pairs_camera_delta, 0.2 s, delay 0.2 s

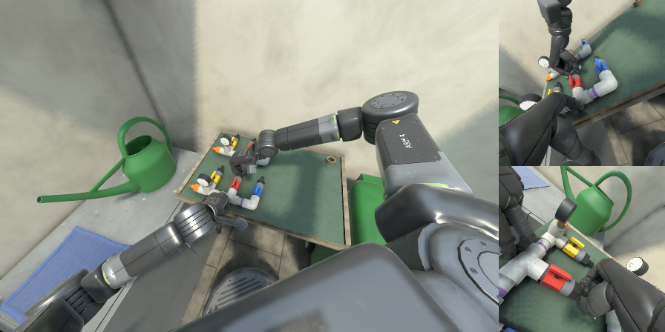R -40 33 707, 1 64 77, -93 -28 24, 1, tips 9 35 123, 16 58 126, 7 45 62, -10 43 56, -22 42 51. L -93 170 587, 0 64 77, -14 76 -63, 90, tips 15 12 123, 22 -93 128, 5 -93 127, -10 -40 66, -21 -39 60. Base. Head -20 49. Camera 600, 0 -65 -76

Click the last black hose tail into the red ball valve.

R: position x=-5 y=+9 z=-6 rotation rx=-1.0 ry=-0.8 rz=-0.4 grip=-1 thumb thumb_x=+9 thumb_y=+23 thumb_z=-9 index index_x=+5 index_y=-26 index_z=-12 ring ring_x=+0 ring_y=+0 ring_z=+0 little little_x=+0 little_y=+0 little_z=+0 | L: position x=+3 y=-3 z=+6 rotation rx=-0.7 ry=+0.4 rz=+0.4 grip=+6 thumb thumb_x=+0 thumb_y=+0 thumb_z=+0 index index_x=+4 index_y=-28 index_z=-11 middle middle_x=+4 middle_y=-31 middle_z=-7 ring ring_x=+0 ring_y=+0 ring_z=+0 little little_x=+0 little_y=+0 little_z=+0 | base forward=+0 left=+0 turn_left=+0.0
